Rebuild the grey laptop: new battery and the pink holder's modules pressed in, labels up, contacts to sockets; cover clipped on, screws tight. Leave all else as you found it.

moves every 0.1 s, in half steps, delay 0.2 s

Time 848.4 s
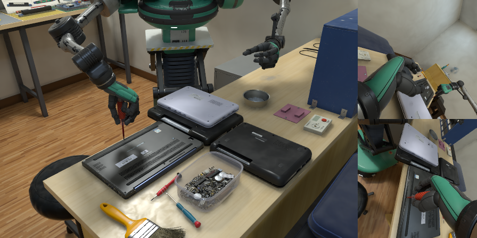C531 R455624454486598490593517534010t516533624i524558625m507556625r490543556l478542551e404576519 L558595509410500456456500590042t515482624i523425626m506425625r490460566l479461560e615562624

hold
R500504500500506500500
R500504500
hold
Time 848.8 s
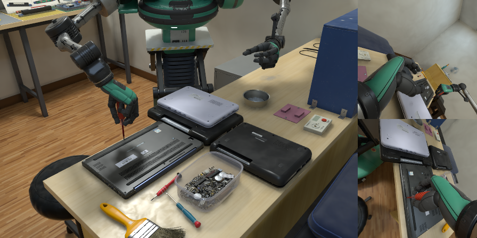C531 R455624454485599493598516510010t516533624i524558625m507556625r490543556l478542551e399577524 L558594509410500456456500590042t515482624i523425626m506425625r490460566l479461560e615562624

hold
R497504500500506500500
R498504499500520500500
R498504499500534500500
R497506497500548500500
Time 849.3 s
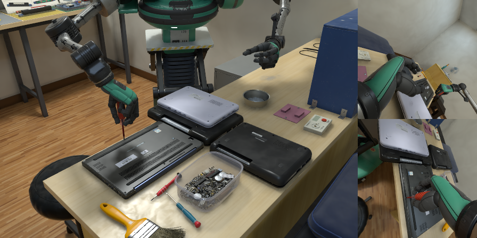C531 R455624454484598493598517508010t516533624i524558625m507556625r490543556l478542551e399577524 L558594509410500456456500590042t515482624i523425626m506425625r490460566l479461560e615562624

R497504497502560501500
R496504499502574501500
R496506499500580500500
R496506499500580500500
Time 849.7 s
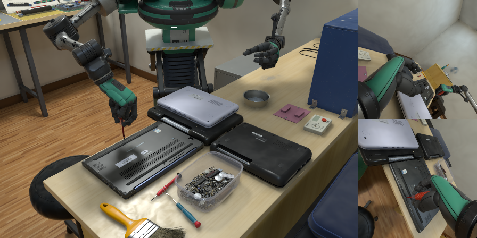C531 R455624454482598499596517476010t516533624i524558625m507556625r490543556l478542551e396577527 L558594509410500456456500590042t515482624i523425626m506425625r490460566l479461560e615562624

R496504499500572500500
R496504499500562500500
R498504499500542500500
R500504500500520500500
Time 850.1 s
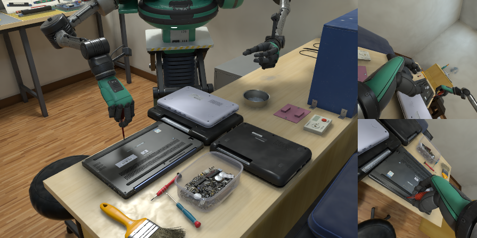C531 R454624453485598509568517429010t516533624i524558625m507556625r490543556l478542551e392577531 L558594509410500456456500590042t515482624i523425626m506425625r490460566l479461560e615562624

hold
hold
R499504502500502500500
R499506502500514500500
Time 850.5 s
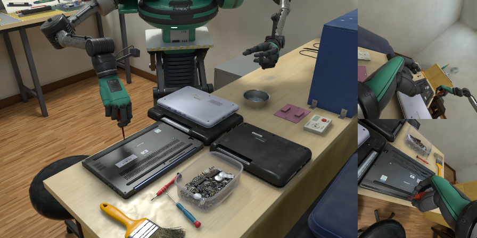C531 R454624453487599511553516417010t516533624i524558625m507556625r490543556l478542551e392577532 L558594509410500456456500590042t515482624i523425626m506425625r490460566l479461560e615562624

R497506500500526500500
R497504500502540501500
R496504502502554501500
R496504502500568500500
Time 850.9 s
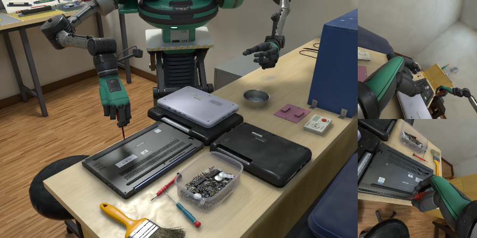C531 R454624453489599513542516411010t516533624i524558625m507556625r490543556l478542551e392578532 L558594509410500456456500590042t515482624i523425626m506425625r490460566l479461560e615562624

R496504502500578500500
R496504505502582501500
R497504503502580501500
R497504503500568500500
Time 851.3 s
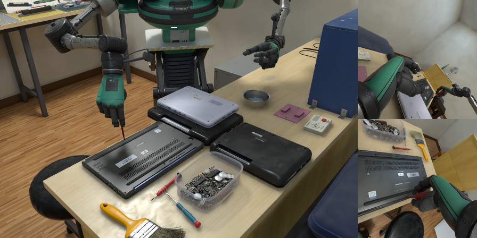C531 R453624454496599517494516402010t516533624i524558625m507556625r490543556l478542551e395580531 L558594509410500456456500590042t515482624i523425626m506425625r490460566l479461560e615562624

R497504503500552500500
R500504503502530501500
hold
hold
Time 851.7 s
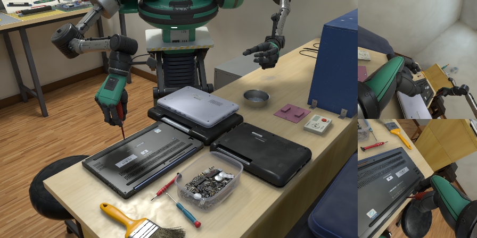C531 R453624454504599516452516414010t516533624i524558625m507556625r490543556l478542551e401585528 L558594509410500456456500590042t515482624i523425626m506425625r490460566l479461560e615562624

hold
R500496500
R500490500500492500500
R501490498500454500500
R503494500500412500500
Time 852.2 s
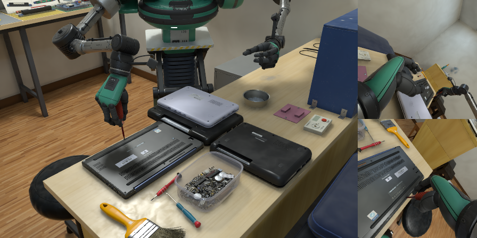C531 R453624455504598517450517415010t516533624i524558625m507556625r490543556l478542551e403585527 L558595509410500456456500590042t515482624i523425626m506425625r490460566l479461560e615562624

R503498500500392500500e453466526
R506498499500386500500
R506498499500386500500
R507500501498386499500t503517495m499496498
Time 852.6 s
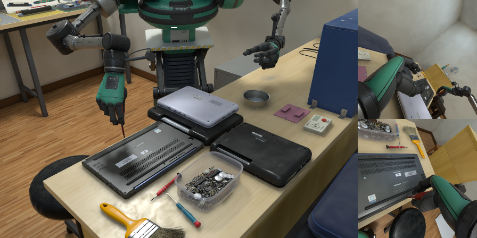C531 R453623454495598517499517402010t516533624i524558625m507556625r490543556l478542551e396581530 L558594509410500456456500590042t515482624i523425626m506425625r490460566l479461560e615562624

R504498501498386499500
R503498503500386497500
R503498503500386497500
R503498503500386497500
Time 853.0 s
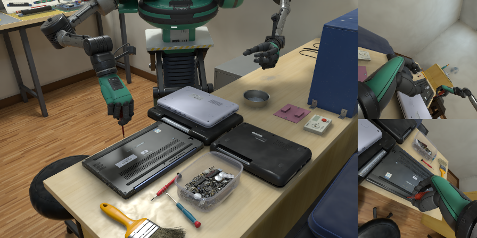C531 R454623454483598508572518433009t516533624i524559625m506556625r490543556l478542551e393577531 L558595508410500456456500590042t515482624i523425626m506425625r490460566l479461560e615562624

R503498503498386499500
R502500504500386500500
R501500506500386500500
R499500504500386500500
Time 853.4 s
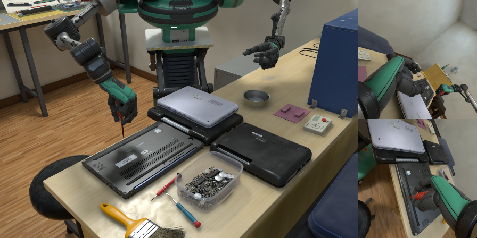C531 R454623454484598493598517507009t516533624i524559625m506556625r490543556l478542551e399577525 L558595508410500456456500590042t515482624i523425626m506425625r490460566l479461560e615562624

R497500503500386500500
R497500503502394501500
R499500502502432501500
hold
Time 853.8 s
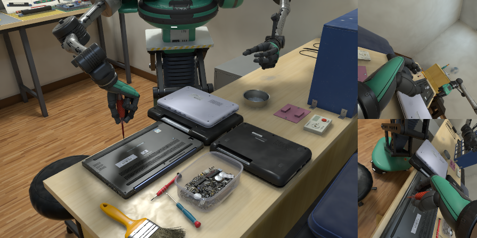C531 R455623455495598483561516577009t516533624i524559625m506556625r490543556l478542551e410575515 L558595508410500456456500590042t515482624i523425626m506425625r490460566l479461560e615562624

R499500502500496503500
R499498502
hold
R498502499t502516494
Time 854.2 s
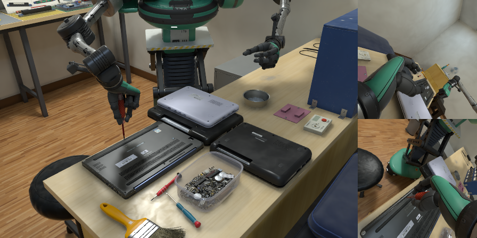C531 R455623455500599483535516592009t516533624i524559625m506556625r490543556l478542551e414573512 L558594508410500456456500590042t515482624i523425626m506425625r490460566l479461560e615562624

R498508499
R498506499e497496497
hold
hold
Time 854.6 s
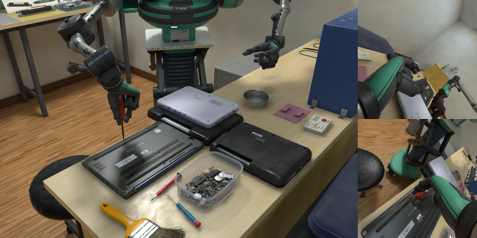C531 R455624455499599483535516592009t516533624i524559625m506556625r490543556l478542551e414573512 L558595508410500456456500590042t515482624i523425626m506425625r490460566l479461560e615562624

hold
hold
R503500500
hold
hold
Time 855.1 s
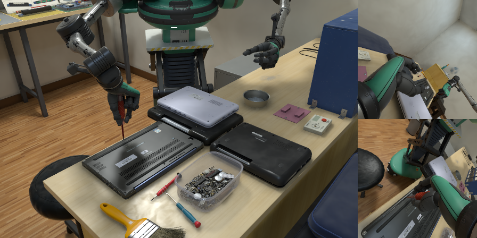C531 R455624455499599483535516592009t516533624i524559625m506556625r490543556l478542551e414573512 L558594509410500456456500590042t515482624i523425626m506425625r490460566l479461560e615562624

hold
R500502500500508500500
R500502500500520500500
R500504500500534500500
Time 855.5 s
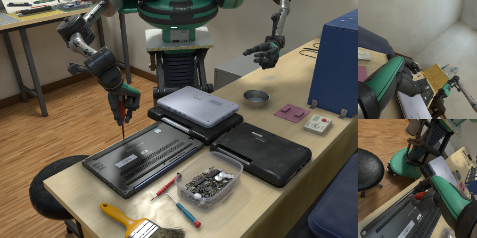C531 R455624455499599483536516592009t516533624i524559625m506556625r490543556l478542551e414573512 L558595508410500456456500590042t515482624i523425626m506425625r490460566l479461560e615562624

R501504498500546500500t501516495m500497499
R500504497500560500500
R500504497500576500500
R500504497498582499500
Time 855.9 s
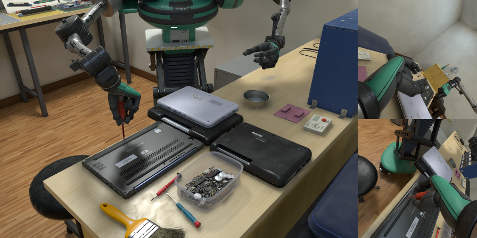C531 R455624455494599484559516579009t516533624i524559625m506556625r490543556l478542551e412574514 L558594509410500456456500590042t515482624i523425626m506425625r490460566l479461560e615562624

R498504499498582499500
R498504499501574498500
R498504499501560498500
R500504500500540500500
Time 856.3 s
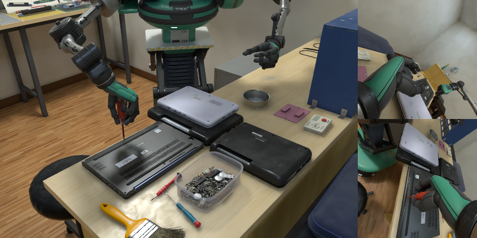C531 R455624454486598489593517534009t516533624i524559625m506556625r490543556l478542551e404577520 L558594509410500456456500590042t515482624i523425626m506425625r490460566l479461560e615562624

R500504500500520500500
hold
hold
R499504502500502500500
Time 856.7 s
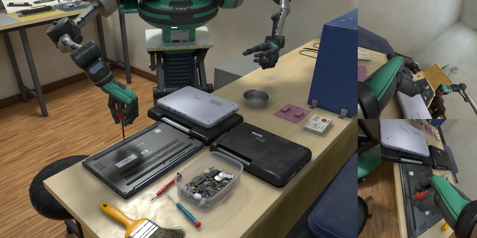C531 R455624454484598493598516510009t515533624i524559625m506556625r490543556l478542551e400578524 L558594509410500456456500590042t515482624i523425626m506425625r490460566l479461560e615562624

R499504502500512500500
R499506502500526500500
R497506500500542500500
R497504500502554501500
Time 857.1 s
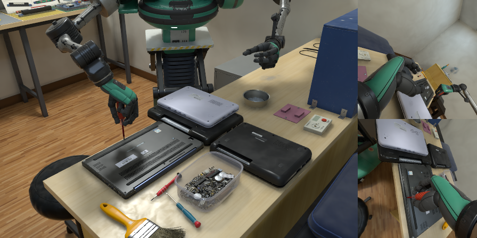C531 R455624454484598493599516504009t515533624i524558625m506556625r490543556l478542551e399578525 L558595509410500456456500590042t515482624i523425626m506425625r490460566l479461560e615562624

R497506500502568501500
R497506497500578500500
R497504497501582498500
R497504500501578498500
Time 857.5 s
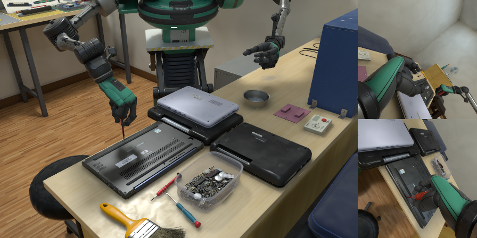C531 R454624454482598501591517463009t515533624i524559625m506556625r490543556l478542551e395578529 L558595509410500456456500590042t515482624i523425626m506425625r490460566l479461560e615562624

R497506500500566500500
R498506499500552500500
R500506500502532501500
hold
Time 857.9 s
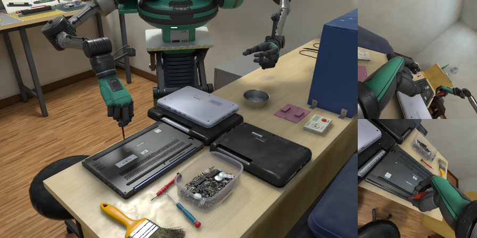C531 R454624454486599509561516422009t515533624i524559625m506556625r490543556l478542551e393579532 L558594509410500456456500590042t515482624i523425626m506425625r490460566l479461560e615562624

hold
hold
R499506502500506500500
R499504502500520500500
R497504500500534500500
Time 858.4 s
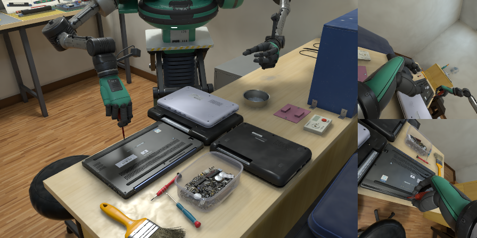C531 R454624454486598511553517417009t515533624i524559625m506556625r490543556l478542551e393579532 L558594509410500456456500590042t515482624i523425626m506425625r490460566l479461560e615562624

R497506500500546500500
R497506500502560501500
R497506500502574501500
R496506502500582500500
